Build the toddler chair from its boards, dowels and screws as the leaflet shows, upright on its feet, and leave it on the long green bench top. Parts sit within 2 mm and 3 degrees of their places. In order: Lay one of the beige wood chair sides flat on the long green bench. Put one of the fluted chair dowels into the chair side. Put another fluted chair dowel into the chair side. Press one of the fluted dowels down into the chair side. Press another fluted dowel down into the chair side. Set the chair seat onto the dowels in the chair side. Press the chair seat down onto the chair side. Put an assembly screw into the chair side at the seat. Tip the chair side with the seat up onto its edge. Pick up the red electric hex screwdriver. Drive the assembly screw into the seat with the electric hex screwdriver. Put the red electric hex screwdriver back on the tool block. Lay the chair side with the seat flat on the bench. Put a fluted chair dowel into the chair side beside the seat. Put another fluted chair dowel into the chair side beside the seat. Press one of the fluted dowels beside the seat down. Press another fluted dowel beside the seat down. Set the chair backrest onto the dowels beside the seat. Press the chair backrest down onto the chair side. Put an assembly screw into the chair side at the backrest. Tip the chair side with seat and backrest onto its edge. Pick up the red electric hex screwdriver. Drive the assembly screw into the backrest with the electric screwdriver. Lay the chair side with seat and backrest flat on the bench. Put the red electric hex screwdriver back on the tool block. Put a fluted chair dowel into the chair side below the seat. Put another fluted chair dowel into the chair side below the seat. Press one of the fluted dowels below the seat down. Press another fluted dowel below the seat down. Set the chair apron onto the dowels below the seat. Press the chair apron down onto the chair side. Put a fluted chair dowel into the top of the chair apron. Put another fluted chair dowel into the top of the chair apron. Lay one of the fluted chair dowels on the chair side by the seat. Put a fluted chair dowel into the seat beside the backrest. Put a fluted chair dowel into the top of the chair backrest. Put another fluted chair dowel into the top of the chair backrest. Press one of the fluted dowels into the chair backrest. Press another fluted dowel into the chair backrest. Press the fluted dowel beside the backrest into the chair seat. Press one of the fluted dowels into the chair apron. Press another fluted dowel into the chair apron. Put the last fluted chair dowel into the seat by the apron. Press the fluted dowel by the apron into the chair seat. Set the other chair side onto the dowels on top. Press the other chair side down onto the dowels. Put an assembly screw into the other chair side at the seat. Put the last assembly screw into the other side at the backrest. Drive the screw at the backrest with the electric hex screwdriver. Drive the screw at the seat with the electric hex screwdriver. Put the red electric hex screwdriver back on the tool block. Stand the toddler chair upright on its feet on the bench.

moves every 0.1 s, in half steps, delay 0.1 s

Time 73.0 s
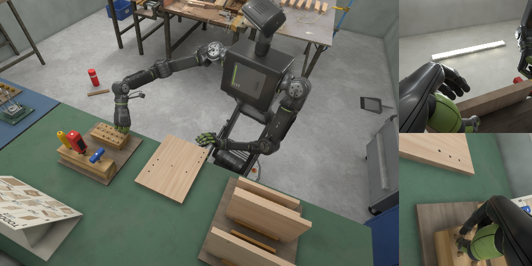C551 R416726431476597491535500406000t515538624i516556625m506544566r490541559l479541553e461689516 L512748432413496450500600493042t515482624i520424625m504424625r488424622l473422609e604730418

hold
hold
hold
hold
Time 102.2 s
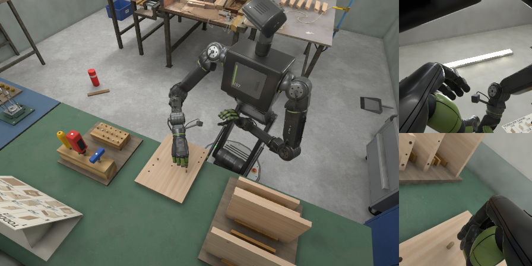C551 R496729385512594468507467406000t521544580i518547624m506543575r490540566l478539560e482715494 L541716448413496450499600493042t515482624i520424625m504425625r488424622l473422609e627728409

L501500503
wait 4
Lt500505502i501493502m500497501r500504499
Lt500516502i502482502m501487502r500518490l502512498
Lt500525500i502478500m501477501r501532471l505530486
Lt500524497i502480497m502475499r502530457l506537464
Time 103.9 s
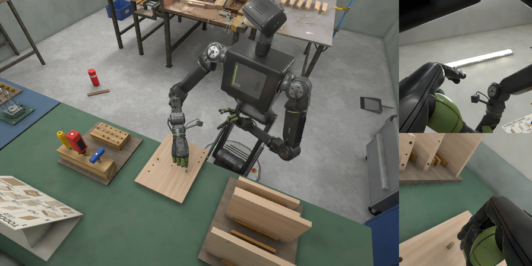C551 R496729385512594468507467406000t521544580i518547624m506543575r490540566l478539560e482715494 L540717448413496450500600493096t515512623i523394624m506394625r490460566l479461560e627728410

L493506480500498494500
L490510470502496490500
R502498501 L490512460503494486500
L489514452504494484500
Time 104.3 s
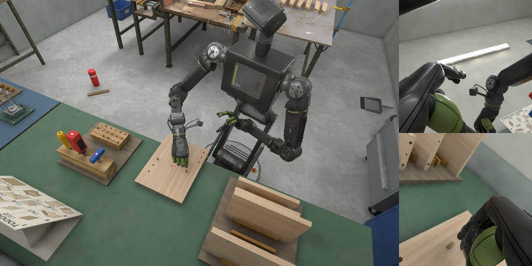C551 R496729385512594468507467406000t521544580i518547624m506543575r490540566l478539560e482715494 L538719443415502448506600494096t515512623i523394624m506394625r490460566l479461560e628727408

L488516444507494483500
L488518433507492481500e527486481
L489518426508492480500e533484481
L492518419511492478500e534478479
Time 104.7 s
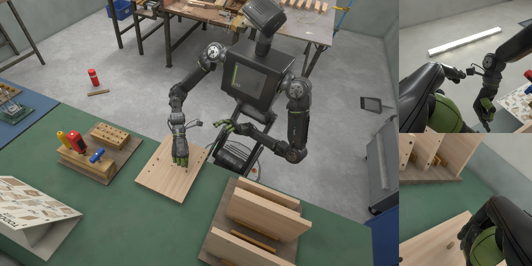C551 R496729385512594468507467406000t521544580i518547624m506543575r490540566l478539560e482715494 L535723429418516444519598500096t515512623i523394624m506394625r490460566l479461560e632724403

L496516412515492478500e534474475
L500512408517492479500e537472472
L503506406516492481500e539468473
L508498404518494481500e543462474
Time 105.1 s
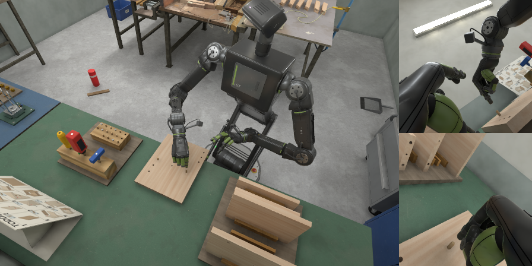C551 R496729385512594468507467406000t521544580i518547624m506543575r490540566l478539560e482716494 L535727410426535443534593512096t515512623i523394624m506394625r490460566l479461560e640719398

L515490405521494485500e545458473
L518480408522496487500e547454474
L519468415523500490500e547448474
L522456423525502493500e551444475
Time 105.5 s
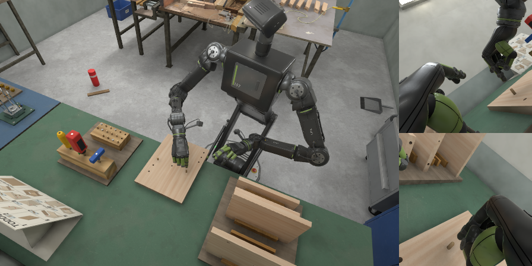C551 R496729385512594468507467406000t521544580i518547624m506543575r490540566l478539560e482715494 L538726389432552448544586527096t515512623i523394624m506394625r490460566l479461560e650710392

L524444434523504496500e549440479
L526432446522506498500e549434481
L526424457522508500500e547432484
L526426461520506499500e543434489
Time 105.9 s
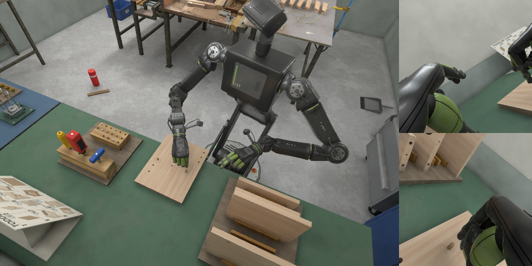C551 R497729385512594468507467406000t521544580i518547624m506543575r490540566l478539560e482715494 L543714376432562461548578540096t515512623i523394624m506394625r490460566l479461560e660696387

L526434457515500495500e533438492
L529446445510492491500e526444493
L533460434510484487500e520452493
L539470429509478484500e515458495
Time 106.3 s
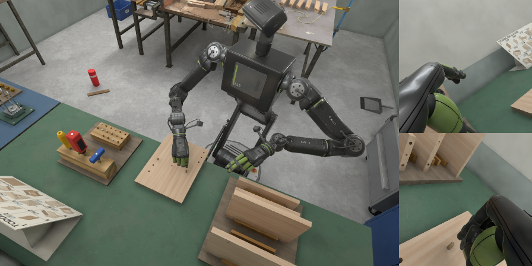C551 R497729385512594468507467406000t521544580i518547624m506543575r490540566l478539560e482715494 L549701365435569467551571549096t515512623i523394624m506394625r490460566l479461560e668682385

L544474429507476481500e514460497
L548476433508476480500e513462499
L549476442513478479500e513462499
L552476452515480478500e513464501
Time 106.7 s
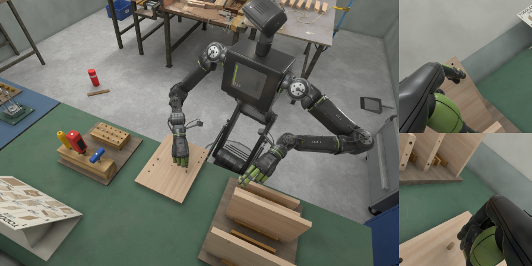C551 R497729385512594468507467406000t521544580i518547624m506543575r490540566l478539560e482715494 L559697350452579462551560562096t515512623i523394624m506394625r490460566l479461560e672673384

L552478463515484478500e511470504
L552480471520486478500
L551482481522488478500
L548480493523492481500
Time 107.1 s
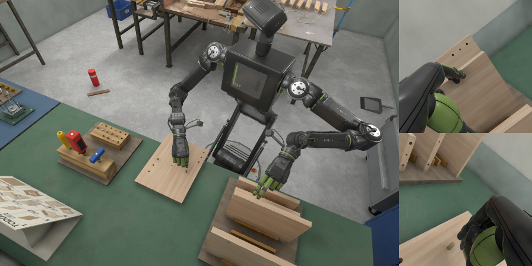C551 R497729385512594468507467406000t521544580i518547624m506543575r490540566l478539560e482715494 L571693342470590470552542575096t515512623i523394624m506394625r490460566l479461560e674666385

L543478505525498482500
L542472515526502484500
L539470522525504486500
L533466530526508489500
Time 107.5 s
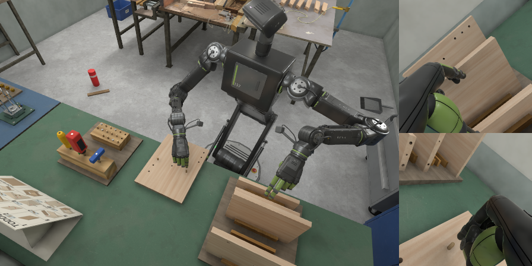C551 R497729385512594468507467406000t521544580i518547624m506543575r490540566l478539560e482715494 L581689344483598486555521581096t515512623i523394624m506394625r490460566l479461560e677660387

L530462538525512491500
L529458542524516494500
L530452542521516496500
L540444540520510497500
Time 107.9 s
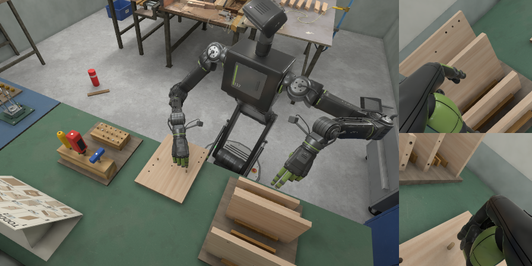C551 R497729385512594468507467406000t521544580i518547624m506543575r490540566l478539560e482715494 L589681352488599505563503577096t515512623i523394624m506394625r490460566l479461560e680655390

L554438526515498495500e523462535
L562438506507486494500e524444542
L559446492499478491500e521440543
L549450485494476489500e511438537
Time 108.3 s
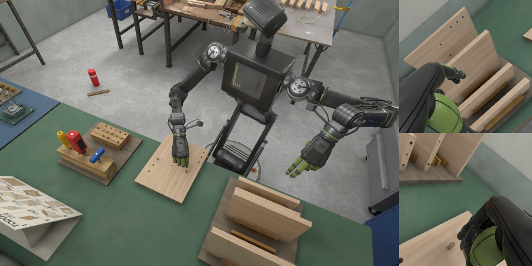C551 R497729385512594468507467406000t521544580i518547624m506543575r490540566l478539560e482715494 L600669356492599513560495580096t515512623i523394624m506394625r490460566l479461560e685646397

L536452484492476488500e504436532
L526454489491480490500e498440527
L517454494491484490500e494446521
L510458496491488490500e491450518
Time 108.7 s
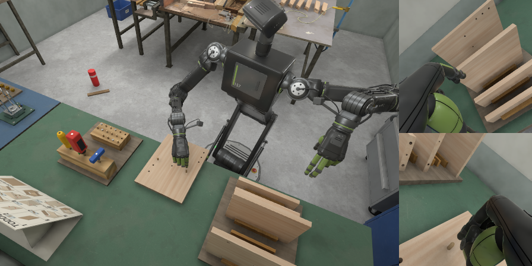C551 R497729385512594468507467406000t521544580i518547624m506543575r490540566l478539560e482715494 L608659352498600506546495589096t515512623i523394624m506394625r490460566l479461560e686632404

L503462497490490492500e487452516
L500466500492492493500e487460512
L497470503494494493500
L495474502494496493500
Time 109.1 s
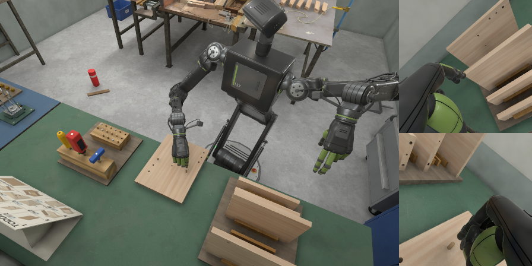C551 R497729385512594468507467406000t521544580i518547624m506543575r490540566l478539560e482715494 L609652351504600500539498592096t515512623i523394624m506394625r490460566l479461560e683622408

L493478501495496496500
L492484503497498497500
L494488504497500497500
hold
